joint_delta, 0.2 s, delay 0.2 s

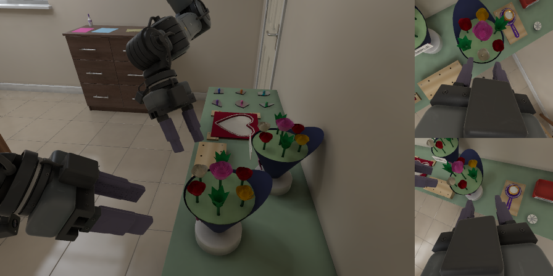R joints 67 71 -116 117 0 -8 62, 428 -209 280, 49 58 -65, 77 -64 0, 50. L joints 25 28 -71 116 -17 -76 76, 387 -6 254, 53 -18 -83, -31 -95 1, 47. Torso joints 646. Base. Camera 620 -358 559, -38 72 -58, 88 47 0

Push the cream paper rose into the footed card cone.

R500500500500500499500500 L469511521566489449494500 B500500500
